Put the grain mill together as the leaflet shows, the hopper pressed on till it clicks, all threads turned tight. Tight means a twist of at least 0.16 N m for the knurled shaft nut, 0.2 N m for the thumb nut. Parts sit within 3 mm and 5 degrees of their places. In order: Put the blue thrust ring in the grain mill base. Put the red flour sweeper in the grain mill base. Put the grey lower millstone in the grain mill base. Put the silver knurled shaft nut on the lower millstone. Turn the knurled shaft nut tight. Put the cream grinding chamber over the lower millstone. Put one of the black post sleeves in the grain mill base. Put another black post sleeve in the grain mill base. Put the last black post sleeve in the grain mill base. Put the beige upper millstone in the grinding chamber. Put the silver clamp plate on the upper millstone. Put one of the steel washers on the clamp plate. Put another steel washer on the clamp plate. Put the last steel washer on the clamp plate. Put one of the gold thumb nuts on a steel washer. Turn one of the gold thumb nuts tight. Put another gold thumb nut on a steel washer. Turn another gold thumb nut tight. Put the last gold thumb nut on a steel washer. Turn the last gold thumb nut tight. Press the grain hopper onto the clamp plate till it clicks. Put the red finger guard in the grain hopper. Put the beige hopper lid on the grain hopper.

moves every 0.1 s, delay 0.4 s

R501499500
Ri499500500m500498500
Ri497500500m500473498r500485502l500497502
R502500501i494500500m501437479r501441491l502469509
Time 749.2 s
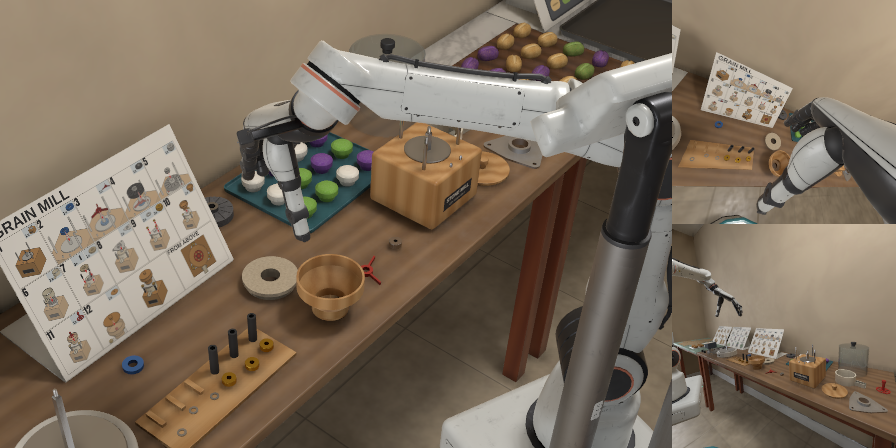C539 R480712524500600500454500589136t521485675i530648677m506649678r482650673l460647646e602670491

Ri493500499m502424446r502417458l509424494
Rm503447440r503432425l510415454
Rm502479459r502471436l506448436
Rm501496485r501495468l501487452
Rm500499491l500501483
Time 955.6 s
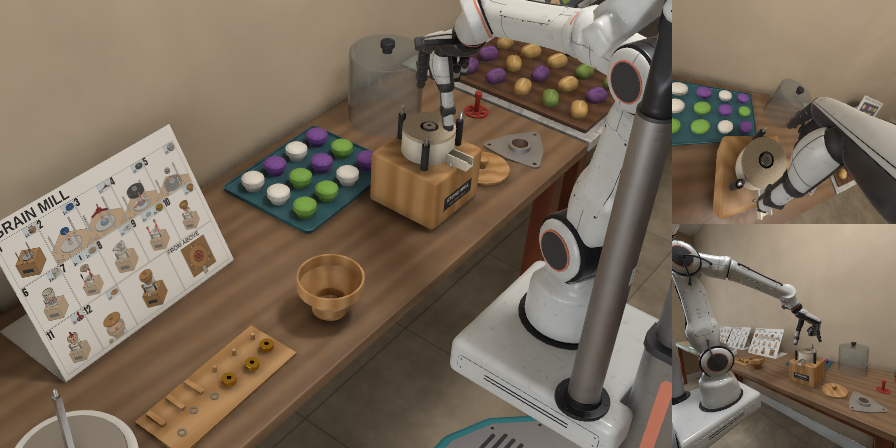C539 R555758665499600500473500596090t522492677i522644678m509562606r486557594l470555584e612671544

R539513534501496500500t500513500i500488500
R538513534501496499500t500511500i500489500
R538513534500495498500t500508498i500489498
R537513534498495498500t500508492i500488491
R536513534497495498500t500509485i500488484
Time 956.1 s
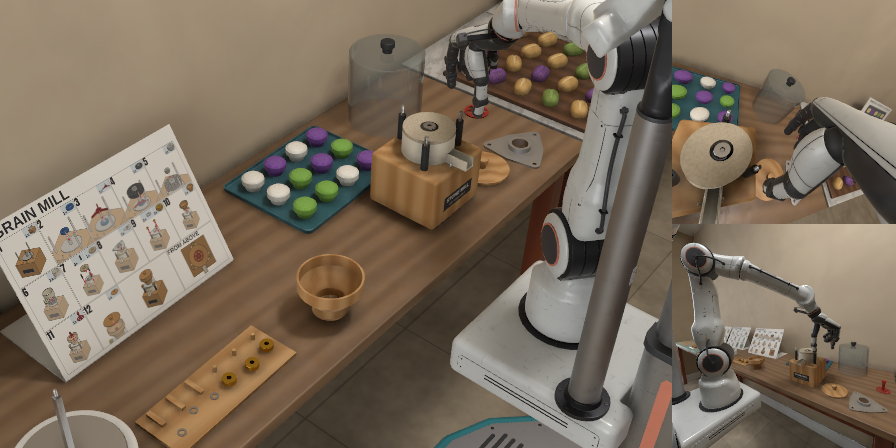C539 R575765683499600499464501593059t521513677i522623678m509562606r486557594l470555584e606670558

R536514534497495497500t500506488i502489482
R535517532497495497500t500503492i502490488
R532521530497495497500t502506491i502490495
R526526524498496498500t502512493i501491499
R520531519499498498500t502511495i502489500
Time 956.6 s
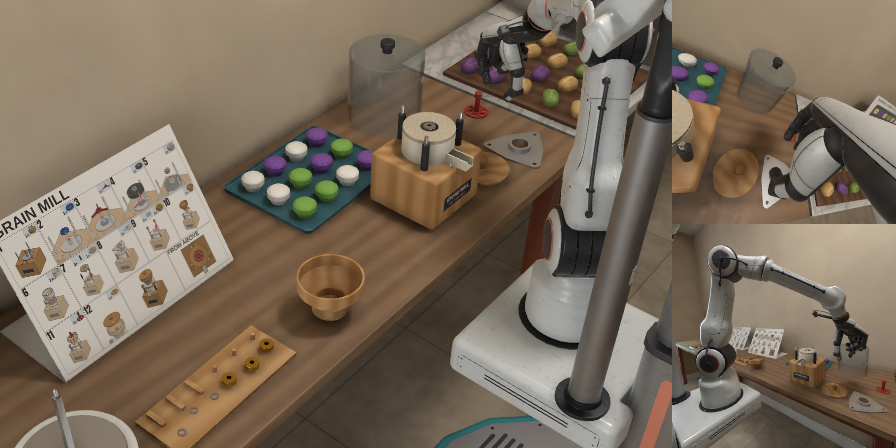C539 R593772700502600494455506589035t522527665i522604665m509562606r486557594l470555584e607672576

R514535512t501507499i501495500
R509538507501500499500t501504500i501495500
R505538503t500506500i500498500
R501537500t500498499i500498499m500500499
R499531499t500502498i500494497m500500497r500500497l500500498
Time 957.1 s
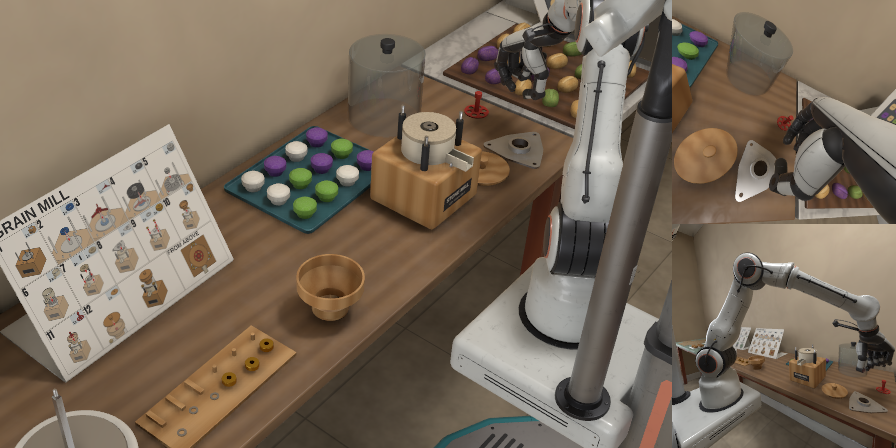C539 R608788714506599489449513585013t524540655i525588657m509562606r486557594l470555584e612682601

R499522498t500503500i500499500m500501500r500499500l500500501
R499510498t500505501m500500501l500500501
R499503498t500503500i500499500m500500501r500500501l500500501
Rt501506497i501493497m500500496r500501496l501501496
Rt500501500i500501500m500500501r500501500l501500500
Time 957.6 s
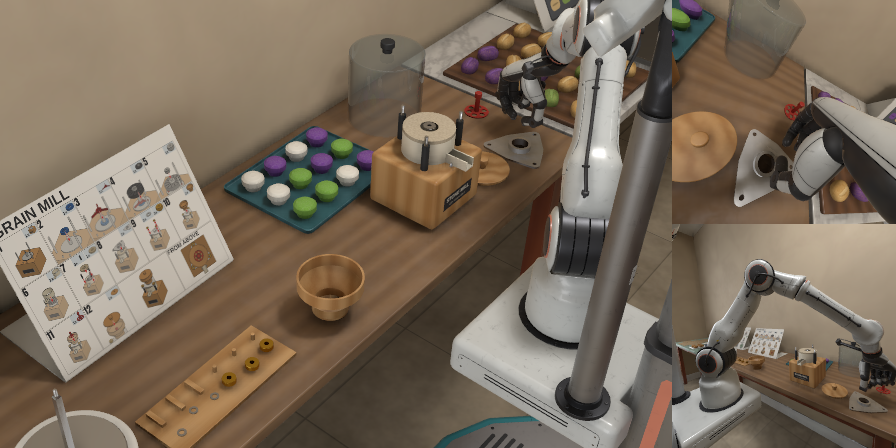C539 R610806716506599489449513585007t524544654i526583655m509562604r486557593l470555583e614687608

Rr500500501
Ri499504502
hold
hold
hold
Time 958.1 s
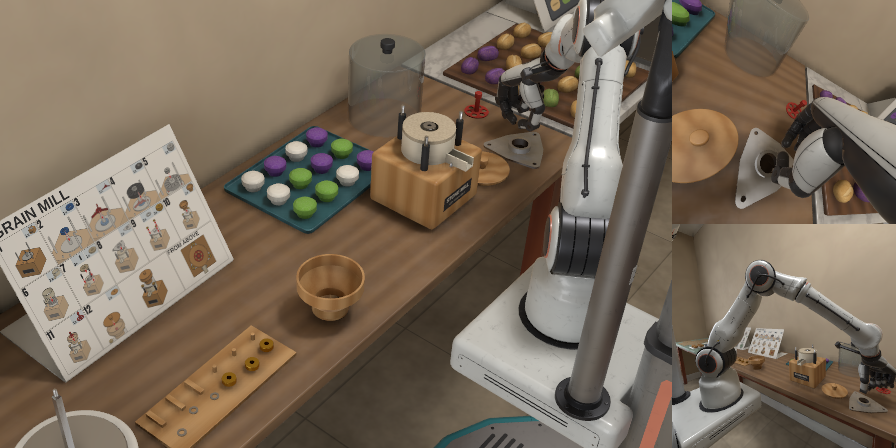C539 R609807715506599490449512585003t525549654i526584656m509561605r486557593l470555584e614687608

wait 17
R498508498
R497517497
R498520497500499500500
R499516499
R500516499
R500514499
R500508499
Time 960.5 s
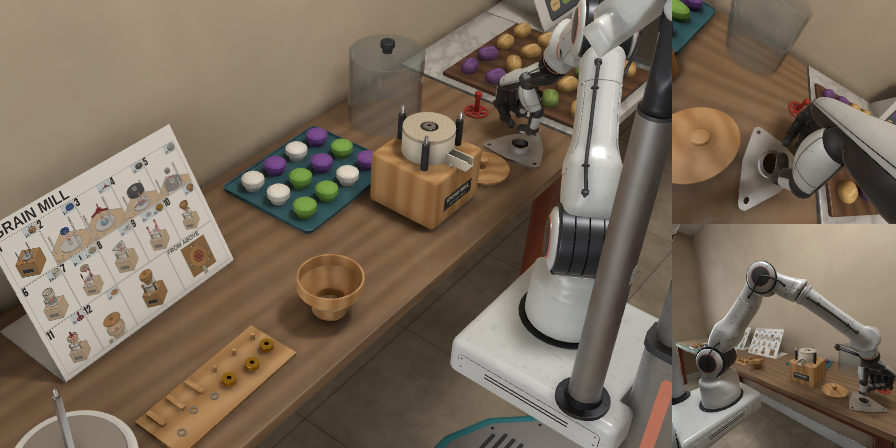C539 R609812715506599489449512585004t525548655i525585657m509562606r486557594l470555585e614689610

hold
hold
Rt500506500i500496501
hold
Rt500505500i501495500
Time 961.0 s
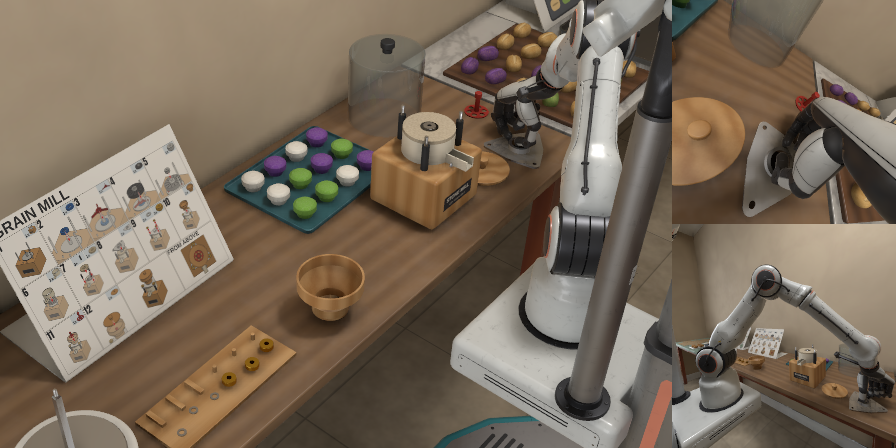C539 R608818715506599490448512585004t525548655i525585656m509561606r486557594l470555585e614691613

Rt500503500i501495500
Rt500498500i501495500
Rt500498500i499500500
Rt500503498i500497498m500500498r500500499l500500499
Rt501509496i501494496m500499495r500500496l500500496
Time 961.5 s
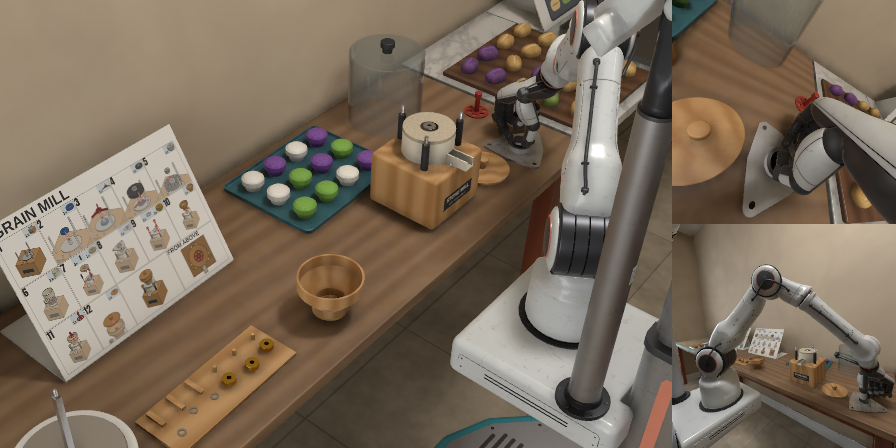C539 R608818715506599490448512585000t525553655i526580656m509561606r486557594l470555585e614691613

Rt501512495i502490495l501500496
Rm500500495r500500496l501501496
Ri502490495m500500495r500500496l501501496
Rm500500495r500500496
R500497498m500500496r499501496l500501497
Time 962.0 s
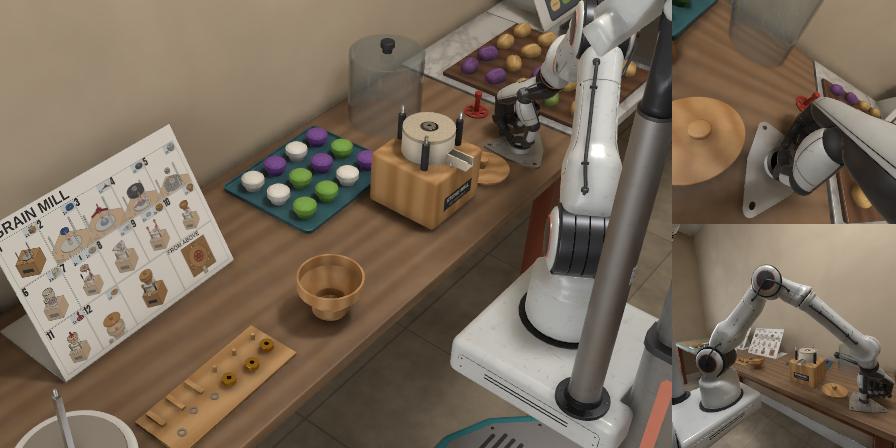C539 R608819715506599490448512585000t525554654i526577655m509561601r486557590l470556581e614691613

R500494498m500500496r499501496l500501497
R500489499t501510495i501489494m500500496r500501496l500501497
R500486500m500501496r500501497l500501497
R500483499
R499480499i502489494m500502498r499502498l500501498
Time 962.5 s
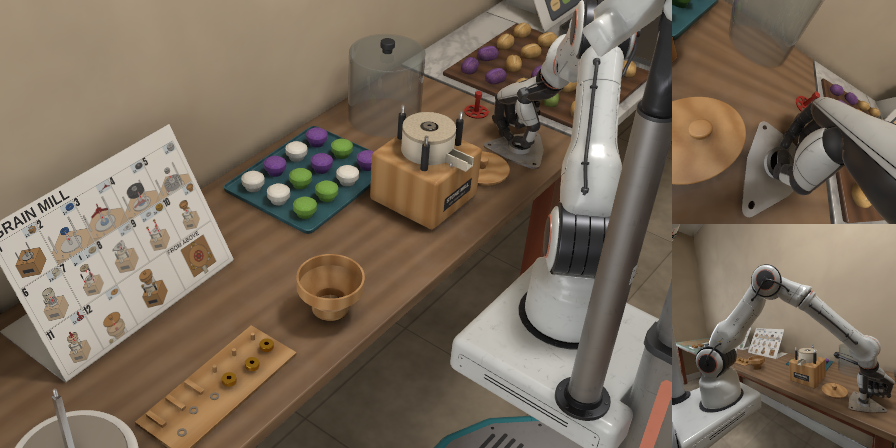C539 R608818715506599490448512585000t525555654i527577656m509561595r486557585l470557577e614690613

R500483499
R500491499
R500497499m500501499r500502499
hold
hold
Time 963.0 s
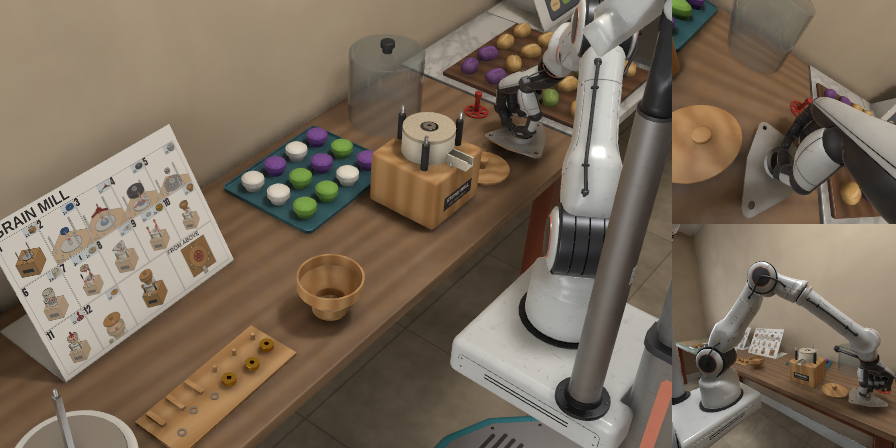C539 R608810715506599490448512585000t525555654i526577656m509563590r486559580l469559573e614688609

R500485499
R500470499
R500459500
R499456499
R499456499
R498455498
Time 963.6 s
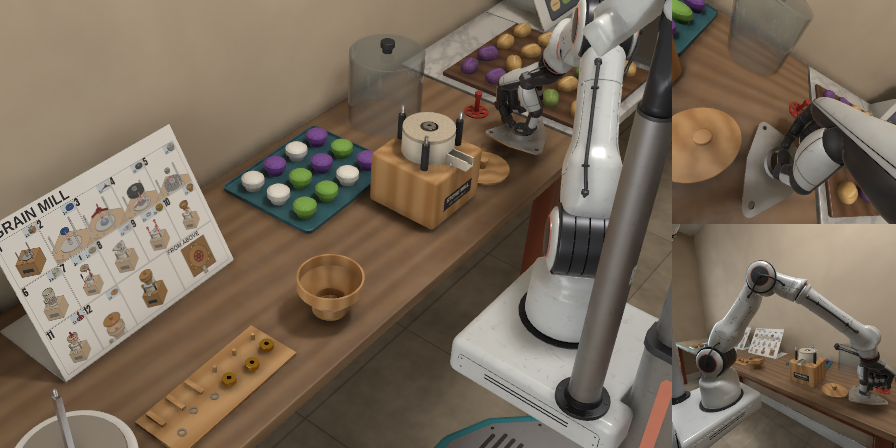C539 R609806715506599490448512585000t525555654i526577656m509564589r486561579l469559572e613685606

R496456496
R492456493
R487459488500502501500
R482463483501505501500
R477468479502507501500
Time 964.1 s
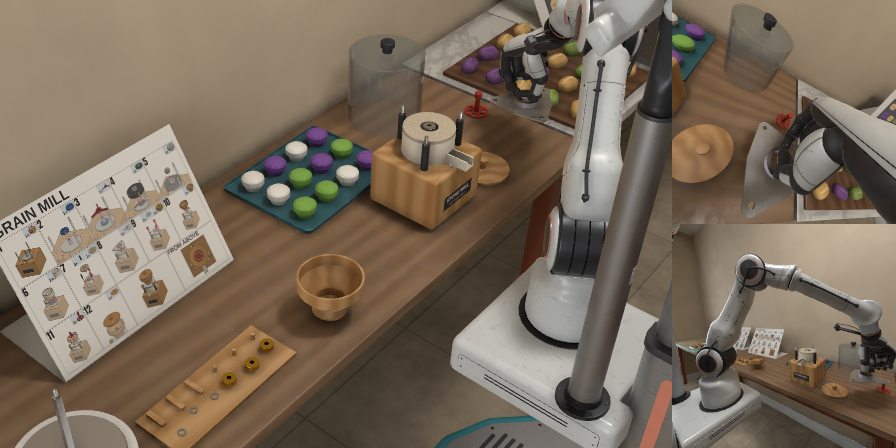C539 R608785715506599490449512585000t525555654i526577656m509564589r486561579l469559572e612681599

R474472477503508501500
R471477474503508502500
R470482473503508502500
R469485472503508502500
R469487472503508501500
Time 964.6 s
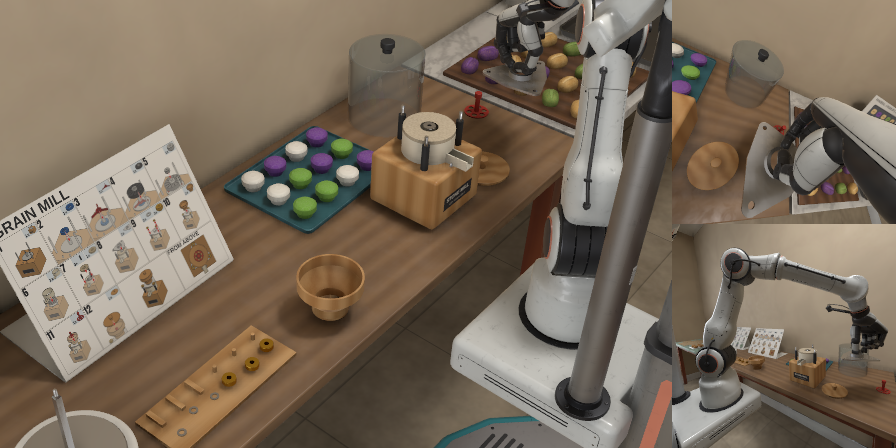C539 R599763707504600493456508589000t525555654i526577656m509564589r486561579l469559572e608673581

R467488472501508501500
R467490473499508501500
R467493473497508500500
R467495473497508500500
R466498473497509500500
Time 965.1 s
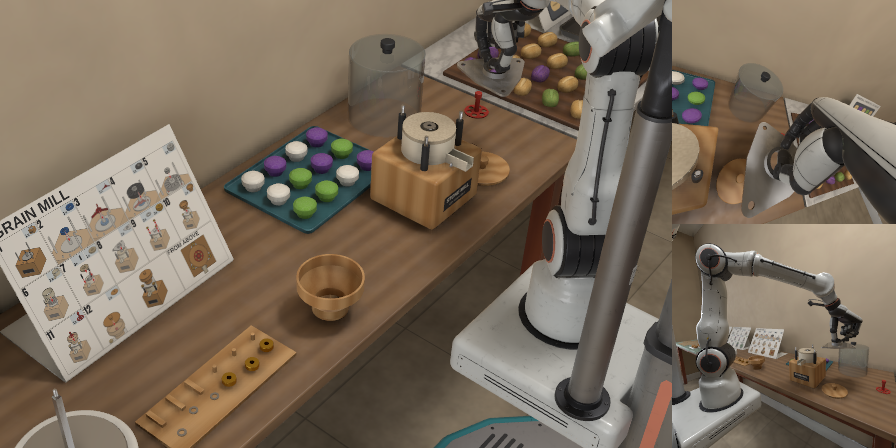C539 R582755693501600500471501596000t525555654i526577656m509564589r486561579l469559572e606670560

R466499472496509500500
R469500475496509500500
R473502478496508500500
R479507483496505500500
R485513488497503500500
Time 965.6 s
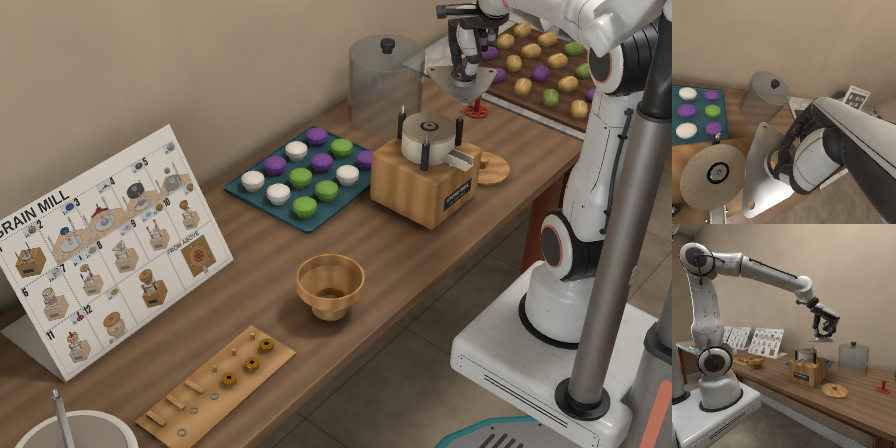C539 R564753678501600497487503599000t525555654i526577656m509564589r486561579l469559572e608670552

R492518493
R496519496499500501500
R499513498
hold
hold
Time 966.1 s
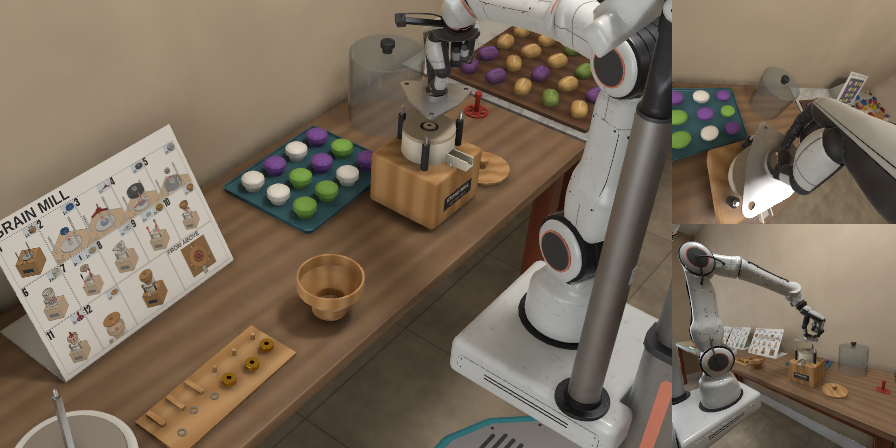C539 R552757668501600492498508600000t525555654i526577656m509564589r486561579l469559572e608670553

hold
hold
hold
R501499501
hold
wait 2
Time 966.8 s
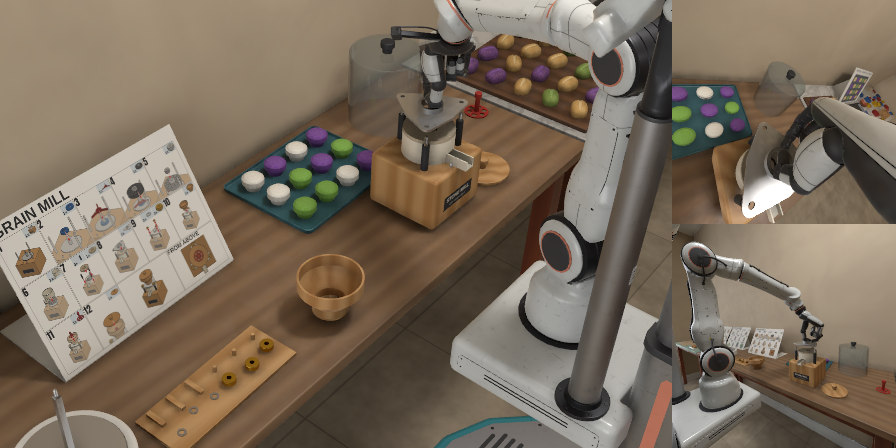C539 R551761668500600492498508600000t525555654i526577656m509564589r486561579l469559572e608670553

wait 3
R501505499501500500500
R501509499
R501507499
R501501500501500499500
R501500499
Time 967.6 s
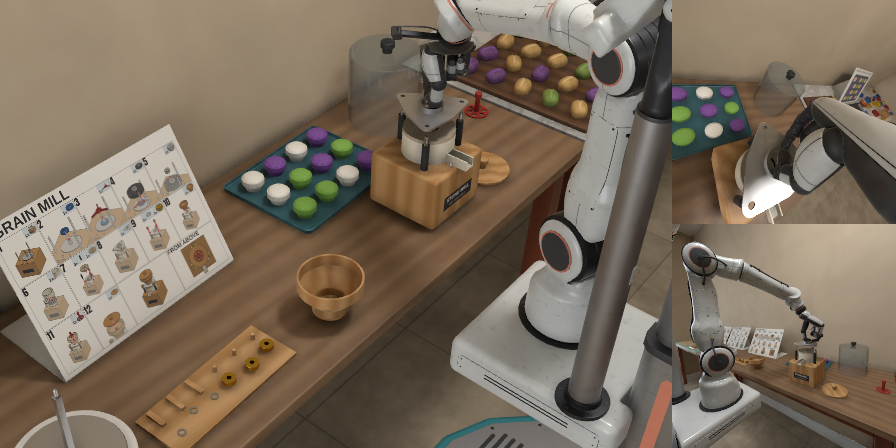C539 R552762668500600492498508600000t525555654i526577656m509564589r486561579l469559572e608670553

R500501499
hold
R500500500
Rt501510496i502488493
hold
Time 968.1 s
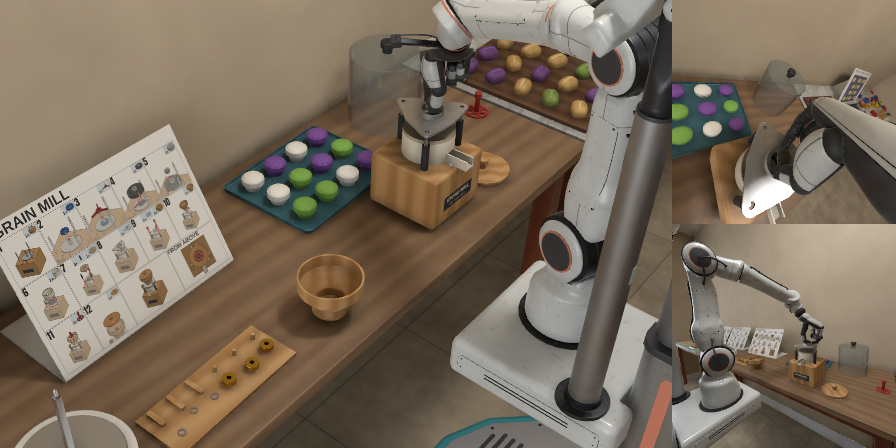C539 R552765668501600494498507600000t525555654i526577656m509564589r486561579l469559572e608670553

hold
hold
hold
hold
R501503500
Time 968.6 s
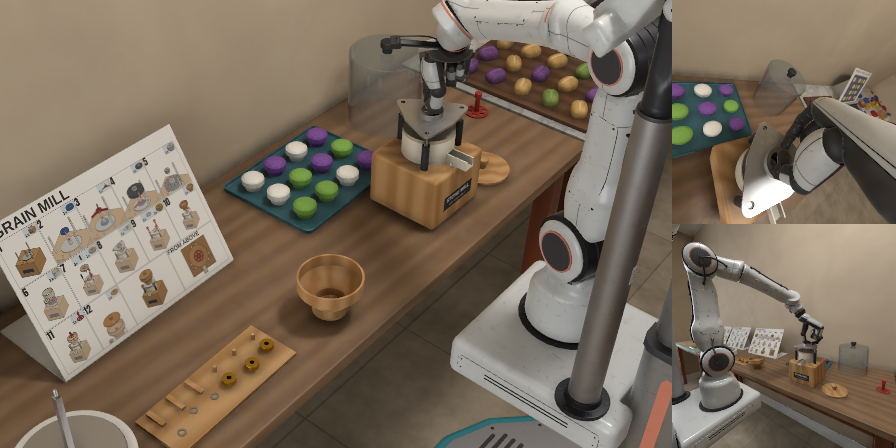C539 R552765668501600493498507600000t525555654i526577656m509564589r486561579l469559572e608670554

R501506500499500501500
R501508499
R500507499
R500507499
R501507500
R501505500
R501504500
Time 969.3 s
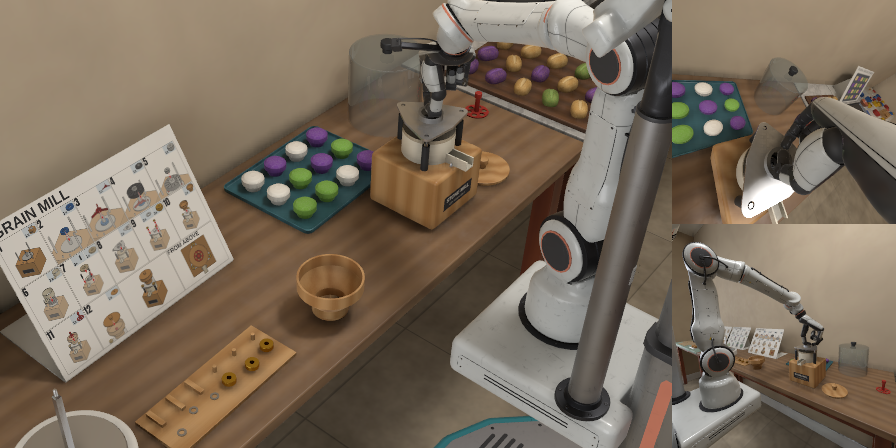C539 R552767668500600493498507600000t525555654i526577656m509564589r486561579l469559572e608670554

hold
hold
hold
hold
hold
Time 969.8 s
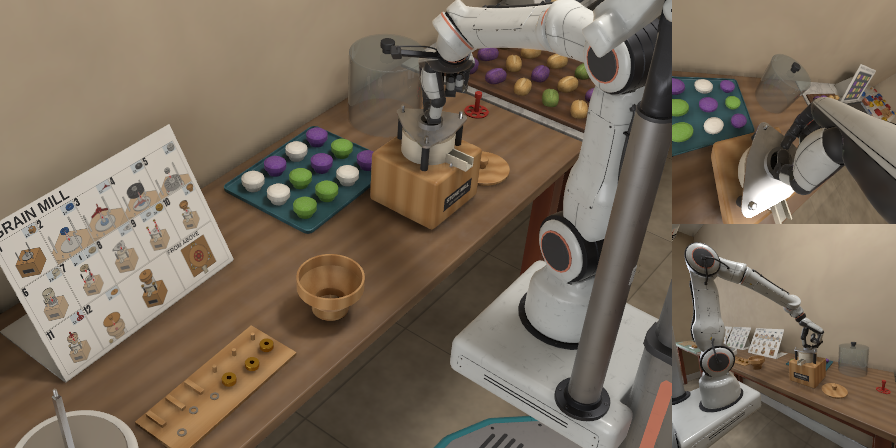C539 R552771668500600493498507600000t525555654i526577656m509564589r486561579l469559572e607670555

hold
R500500500t500505498i501494497
Rt500499500i500499500
Ri500501500
Rt500498500i500502500
Rt500498500i500502500
Rt500497500i499503500
Rt500497500i499503500
Rt500498500i499504500m500499505r500499502l500499502
hold
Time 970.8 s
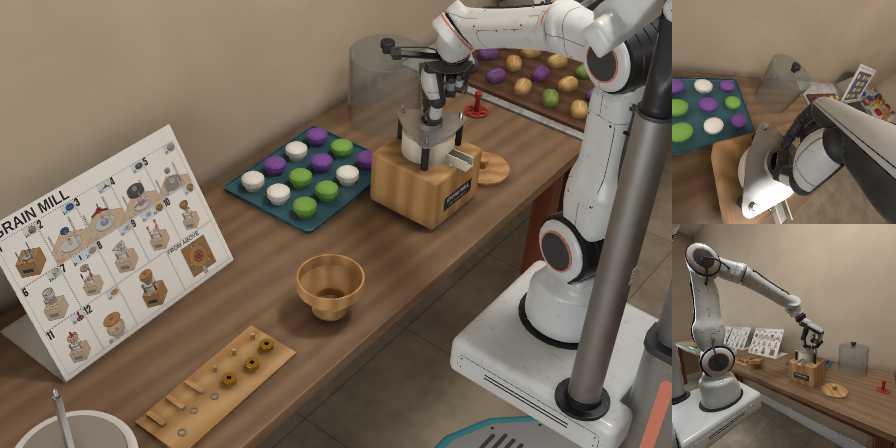C539 R552771668500600493498507600000t524552655i526579656m509564589r486561579l469559572e607670556

Ri500502500m500499504r500499502l500499502
R501496499r500499503l501500502
R500489499l501500502
R500484500m500499504r500499503l501500502
R500481500m500499508r500501505l500500504
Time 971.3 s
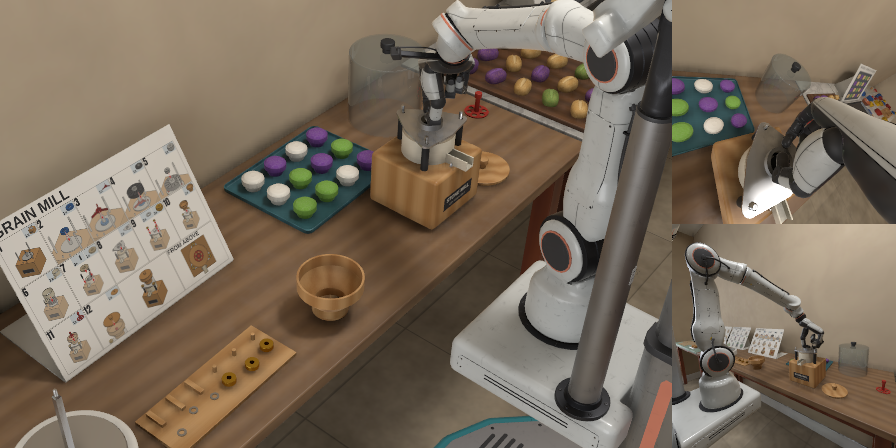C539 R552771668500600493498507600003t524549655i525583656m509563593r486560582l469558574e607670556

R501485500m500500508r500500505l500500504
Rm499500506r499501504l501498506
Rr499500503
Rm500500503r500500503l501498504
Rr500499502
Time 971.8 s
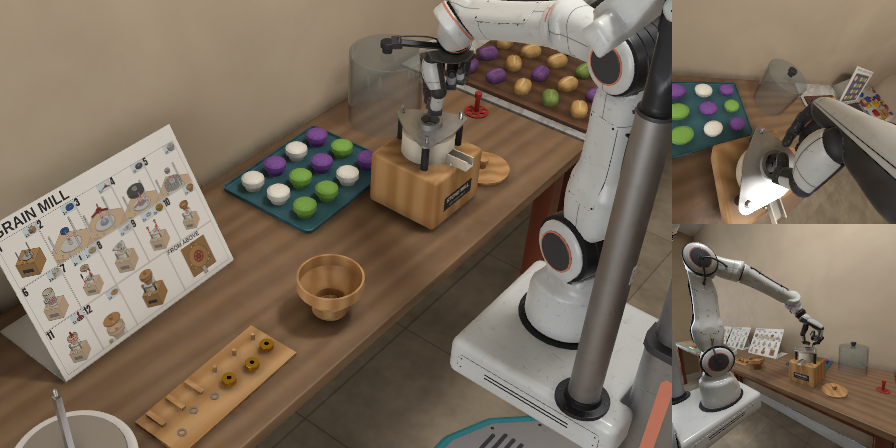C539 R552764668500600493498507600002t524549655i526584657m509562601r486559588l469558579e608670553

R499495498t500498500i499502500
R498488496r500499501
R496486494500499500500r500499501
R495490491500496500500i500501500r500499501
R489495484501492500500
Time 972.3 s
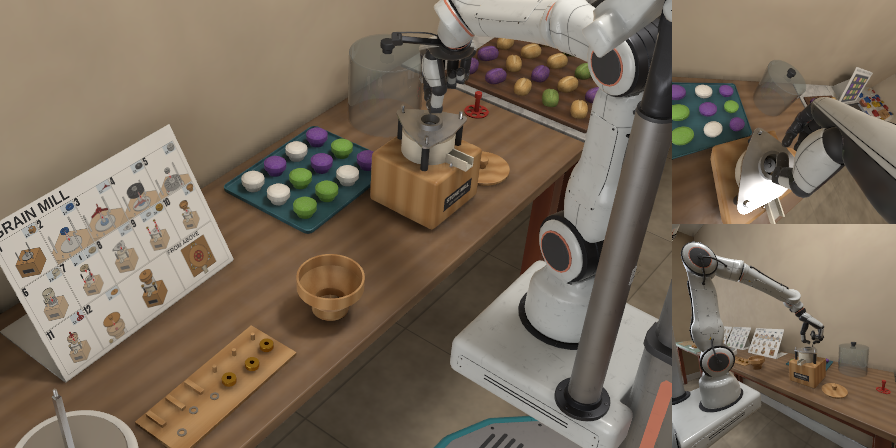C539 R552763668500600492498508600003t524549655i525585657m509562605r486559592l470555584e608670553

R482500472501487501500
R476502462500483501500
R473502458500482501500
R471502457500481501500
R471502456500481502500
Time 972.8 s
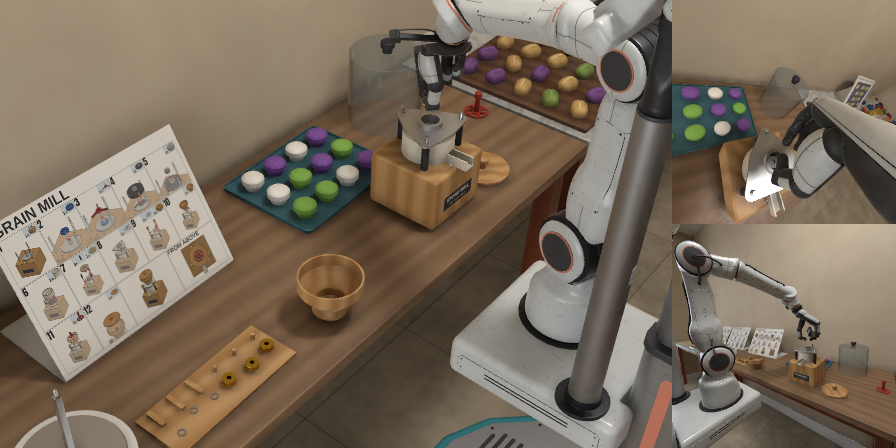C539 R548759662501600494489506599006t524547655i525587657m509562605r486557593l470555585e610670550

R472502457500481502500
R472502457499481502500
R472503457499481502500
R472503457499481502500
R471503456499481502500
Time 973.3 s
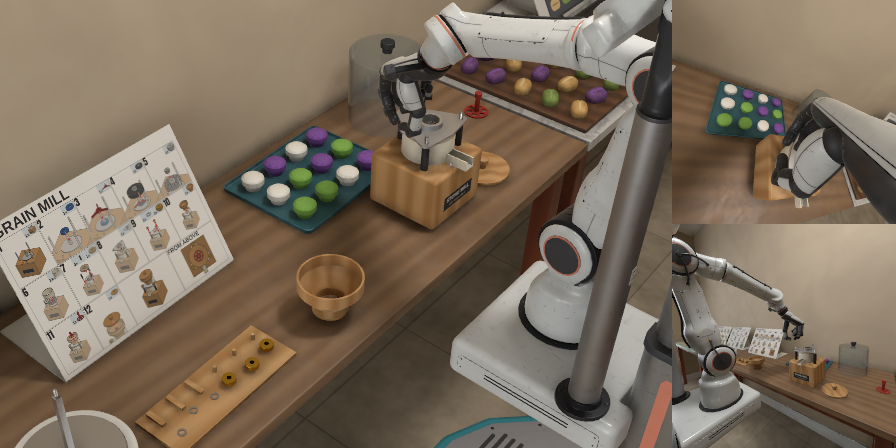C539 R531760637502600497453504588006t524547655i525587657m509562605r486557594l470555585e622672541

R471504457499481502500
R472505457499481502500
R472505457499481502500
R471506456499481502500
R471508456499481502500
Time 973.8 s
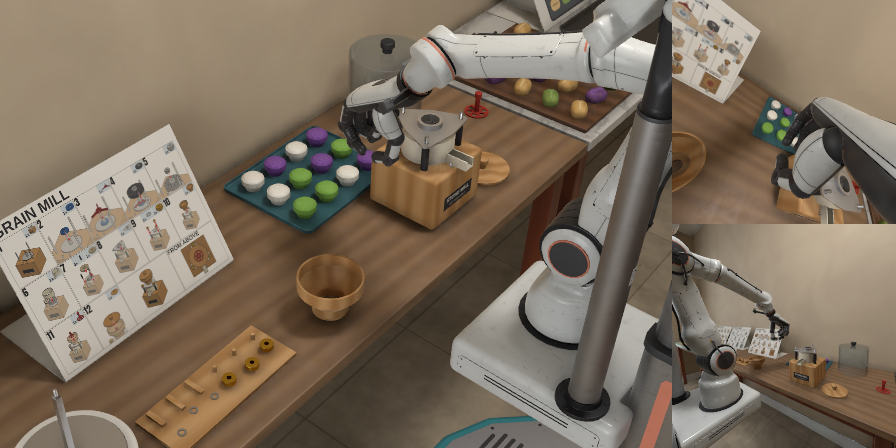C539 R517762616502600498428502569006t524547655i525587657m509562605r486557594l470555585e627673542

R472508457499481502500
R472509457499481502500
R472510457499481502500
R472511457498481501500
R472511458498482501500
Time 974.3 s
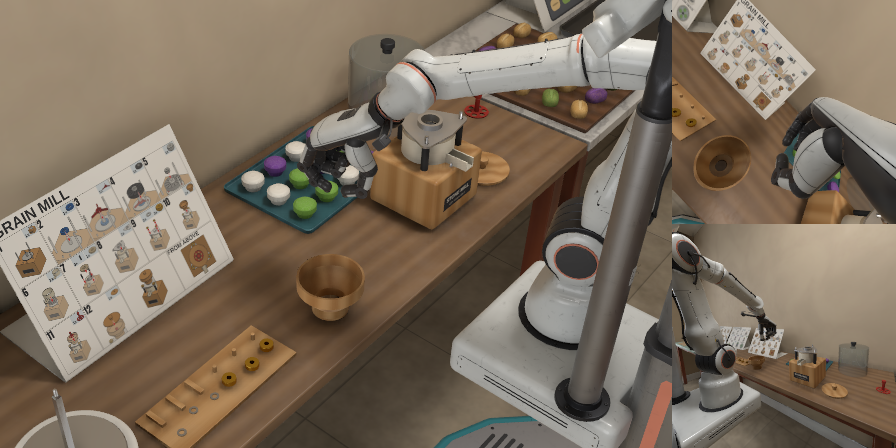C539 R502765593501600501408501539006t524547655i525587657m509562605r486557594l470555585e627673548

R471512457498482501500
R471512457498481502500
R472513457498481502500
R472515457498481501500
R471516457498482501500
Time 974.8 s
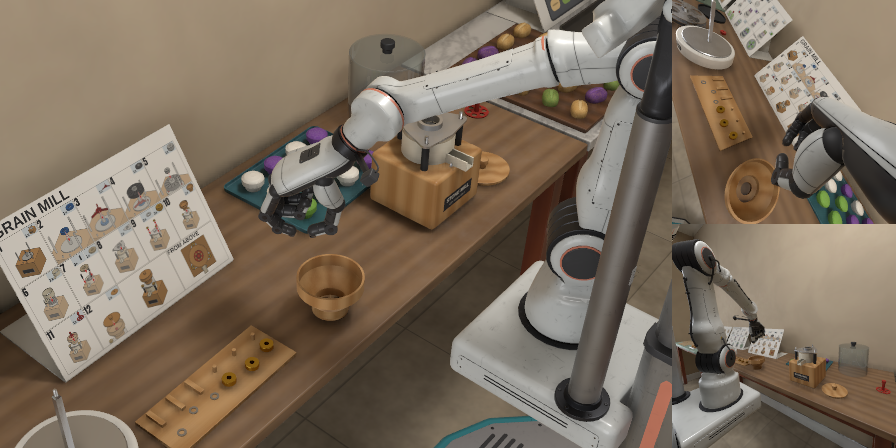C539 R485772568502600502400502501006t524547655i525587657m509562605r486557594l470555585e612670555

R471516457498482501500
R472516457498481502500
R472517458498481502500
R472518457498481501500
R472517458498482501500
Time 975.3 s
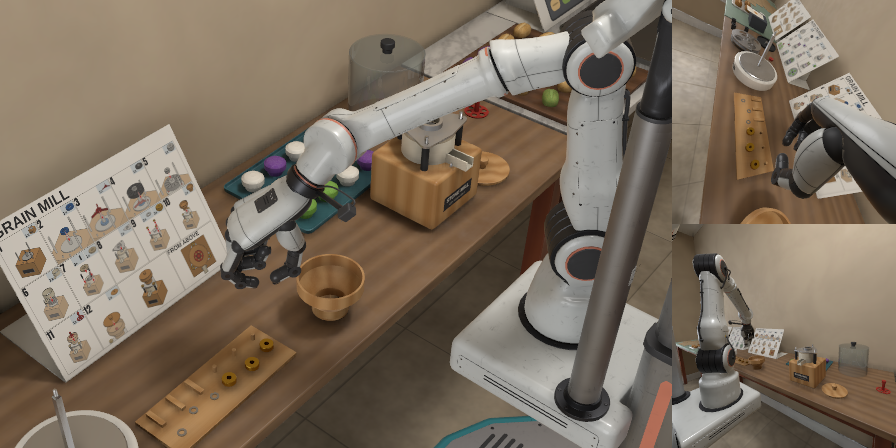C539 R469780544502600502406502466006t524547655i525587657m509562605r486557594l470555585e591671557

R471517457498482501500
R471517457498482501500
R471517457498481502500
R475515462498482502500
R483512474498484501500
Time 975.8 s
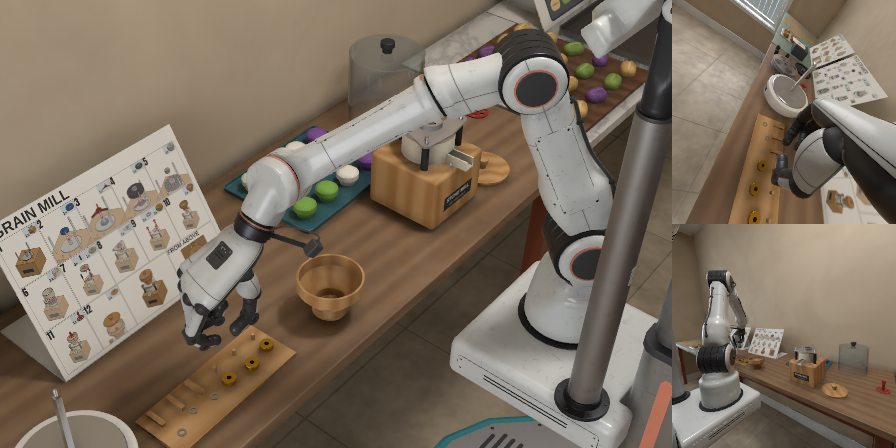C539 R455789524501600502421502438006t524547655i525587657m509562605r486557594l470555585e572677554

R488512482498488501500
R490516485
R493521488
R496522494
R499517498499500501500
